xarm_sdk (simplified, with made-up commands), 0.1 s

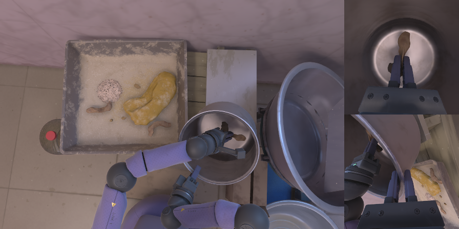R 407 -62 237, 77 -29 -57, -51 27 -82, 10. L 540 -149 230, 37 -61 -70, -87 4 -50, 4. Camera 445 20 1128, 14 3 -99, 20 -98 0
right.set_servo_cartesian([406.8, -62.3, 236.6, -124.8, 3.3, -113.0])
right.set_gripper_position(122)
left.set_servo_cartesian([540.1, -149.0, 230.4, -144.4, -31.0, -113.1])
left.set_gripper_position(56)

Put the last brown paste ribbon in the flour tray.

right.set_servo_cartesian([406.9, -62.5, 237.0, -124.3, 3.3, -113.1])
right.set_gripper_position(92)
left.set_servo_cartesian([531.2, -144.3, 246.5, -144.4, -31.0, -113.1])
left.set_gripper_position(83)
